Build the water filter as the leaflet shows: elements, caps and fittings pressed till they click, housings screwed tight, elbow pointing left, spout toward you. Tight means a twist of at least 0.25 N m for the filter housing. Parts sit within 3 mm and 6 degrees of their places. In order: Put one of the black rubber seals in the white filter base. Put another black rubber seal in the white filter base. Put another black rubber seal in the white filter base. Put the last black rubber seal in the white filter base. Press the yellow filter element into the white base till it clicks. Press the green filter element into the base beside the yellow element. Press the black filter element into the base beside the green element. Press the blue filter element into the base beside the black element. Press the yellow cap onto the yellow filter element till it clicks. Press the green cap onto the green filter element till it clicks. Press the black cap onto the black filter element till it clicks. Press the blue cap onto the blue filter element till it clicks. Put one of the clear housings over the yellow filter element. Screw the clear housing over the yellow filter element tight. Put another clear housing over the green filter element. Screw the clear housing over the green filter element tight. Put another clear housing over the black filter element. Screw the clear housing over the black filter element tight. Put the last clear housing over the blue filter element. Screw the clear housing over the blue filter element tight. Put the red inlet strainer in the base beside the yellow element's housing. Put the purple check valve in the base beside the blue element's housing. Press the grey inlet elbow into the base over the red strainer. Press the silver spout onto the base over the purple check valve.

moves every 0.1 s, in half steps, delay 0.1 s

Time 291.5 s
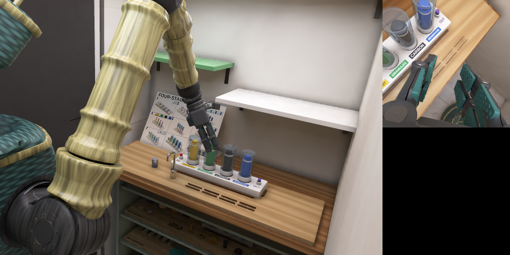C519 R526607520546588488501486401042e481484430

R385518557452430520500e520538559
R391522565458430524500e532544560
R397524574466428531500e546550558
R408526582476428538500e561558556
R418530590486430542500e574568552
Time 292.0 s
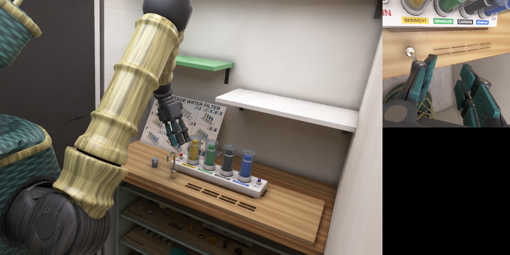C519 R496612536539590481564458435042e487495445

R426532598496430544500e581576551
R431534600502430543500e579582547
R437542588506434541500
R450556567509444533500
R465568543509460524500
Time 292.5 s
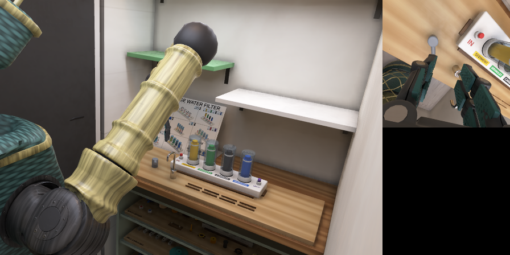C519 R477620561512599493599488492042e506515459

R481574515507476515500
R492566497506488508500e529536511
R498548492
R499526494
R498512496
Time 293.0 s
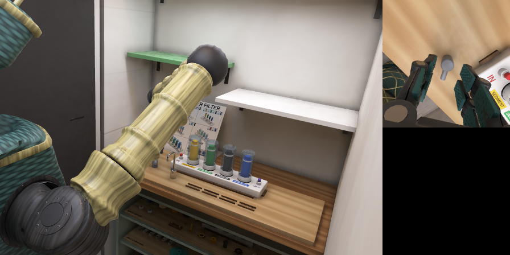C519 R473637565500600499599500512042e514526464

hold
hold
R501514502
R502530504
R502546504
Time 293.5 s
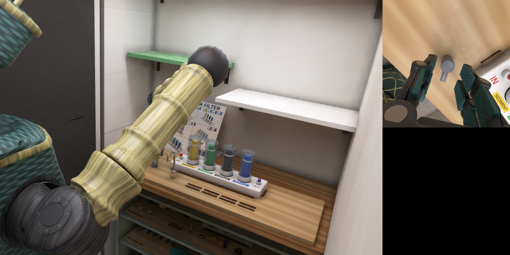C519 R473639565500600500599500512042e514527465

R502550504e504526518
R500540500
R500526500
R500510500
R500502500502500499475
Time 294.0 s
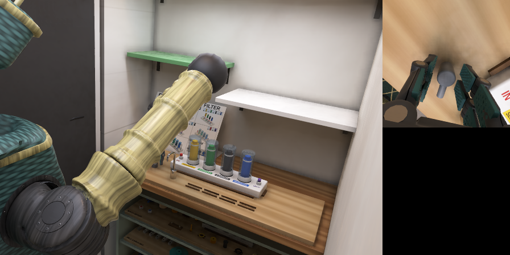C519 R473650565500600500599500512042e515532468

hold
hold
hold
hold
R497488499
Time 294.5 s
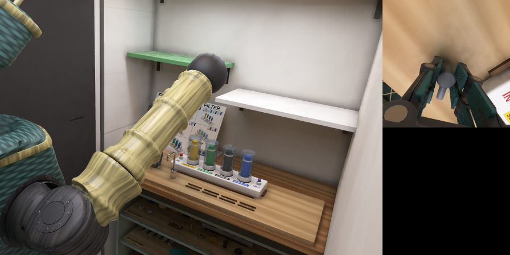C519 R473651565500600500599500512025e515532468

R497476495500504500490
R494472478500518500500
R490474459500536500500
R482476438500556500500e482442462
R483480424498572501500e475436456
